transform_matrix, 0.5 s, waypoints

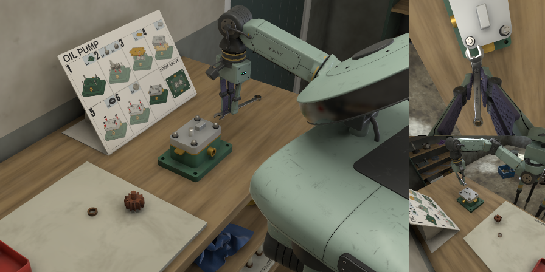R 673 -249 125, 1 0 -100, 100 -7 1, 14. Base. Camera -154 598 848, 61 -55 -57, -67 -75 1
matrix: 0.068 0.998 0.005 0.673 0.998 -0.068 -0.004 -0.249 -0.004 0.006 -1.000 0.125; gripper: 0.014
base: 0.000 0.000 0.000

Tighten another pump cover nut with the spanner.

matrix: 0.066 0.998 0.003 0.671 0.998 -0.066 0.000 -0.250 0.000 0.003 -1.000 0.110; gripper: 0.000
